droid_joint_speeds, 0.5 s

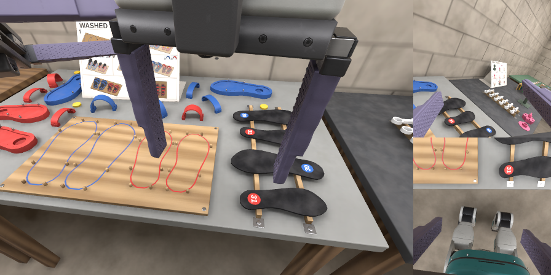R joints 131 4 -85 90 -49 97 -90, 300 53 280, 0 0 -100, 0 -100 0, 128. L joints 74 108 -57 130 -18 26 -22, 428 250 361, 69 -72 -7, -57 -61 55, 128. Torso joints 283. Base. Camera 151 22 440, 72 20 -66, 26 -96 0

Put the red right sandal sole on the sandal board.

[0.00, 0.00, 0.00, 0.00, 0.00, 0.00, 0.00, 0.00, 0.38, -0.03, -0.32, 0.02, -0.78, 1.03, 0.06, 0.00, 0.001, 0.000, 0.000, 0.000]
